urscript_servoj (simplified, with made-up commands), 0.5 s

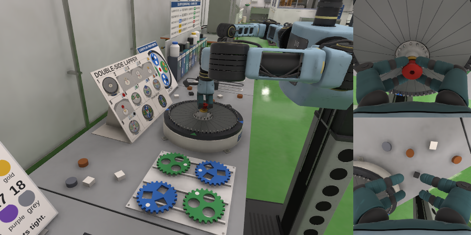R joints 71 88 -69 134 -89 92 3, 341 -311 153, 0 1 -100, -72 -69 0, 26, tips 19 -21 109, 19 21 109, -19 21 109, -19 -21 109. L joints 92 13 -101 97 -90 80 3, 403 -26 92, 0 1 -100, 15 -99 -1, 10, tips 19 13 108, 19 -13 108, -19 -13 108, -19 13 108. Torso joints 682. Base. Camera 376 834 503, 14 -87 -47, -98 -17 3
right: servoj([1.2463, 1.5344, -1.2090, 2.3413, -1.5522, 1.6019, 0.0447])
right: rq_move(197)
right: set_thumb([0.019, -0.021, 0.109])
right: set_index([0.019, 0.021, 0.109])
right: set_middle([-0.019, 0.021, 0.109])
right: set_ring([-0.019, -0.021, 0.109])
left: servoj([1.5996, 0.2230, -1.7569, 1.7006, -1.5704, 1.3947, 0.0553])
left: rq_move(231)
left: set_thumb([0.019, 0.013, 0.108])
left: set_index([0.019, -0.013, 0.108])
left: set_middle([-0.019, -0.013, 0.108])
left: set_ring([-0.019, 0.013, 0.108])
set_torso([0.682])
set_base([0.000, 0.000, 0.0000])

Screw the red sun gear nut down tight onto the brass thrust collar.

right: servoj([1.2436, 1.5339, -1.2116, 2.3425, -1.5564, 1.5984, 0.0462])
right: rq_move(196)
right: set_middle([-0.019, 0.020, 0.109])
left: servoj([1.5968, 0.2333, -1.7573, 1.7102, -1.5765, 1.3860, -1.2010])
left: rq_move(255)
left: set_thumb([0.019, 0.011, 0.106])
left: set_index([0.019, -0.011, 0.106])
left: set_middle([-0.019, -0.011, 0.107])
left: set_ring([-0.019, 0.011, 0.107])
set_torso([0.684])
set_base([0.000, 0.000, 0.0006])
